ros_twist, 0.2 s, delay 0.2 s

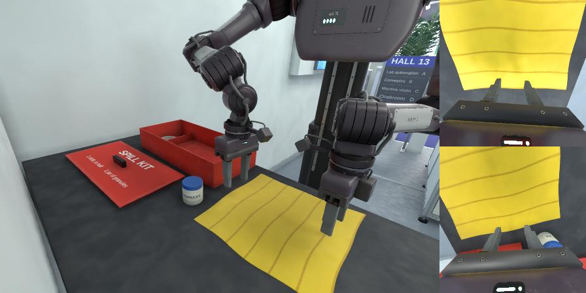R 413 -142 65, 1 3 -100, 97 -26 0, 50. L 421 95 56, 0 1 -100, -98 21 0, 50. Base. Camera 835 95 354, -76 -53 -38, -58 82 3

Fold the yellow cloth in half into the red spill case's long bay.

right_twist: {linear: {x: -0.023, y: 0.008, z: -0.027}, angular: {x: -0.01, y: 0.01, z: 0.23}}
right_gripper: {position: 0.050}
left_twist: {linear: {x: -0.002, y: 0.005, z: -0.018}, angular: {x: -0.02, y: -0.04, z: 0.10}}
left_gripper: {position: 0.050}
cmd_vel: {linear: {x: 0.000, y: 0.000}, angular: {z: 0.00}}
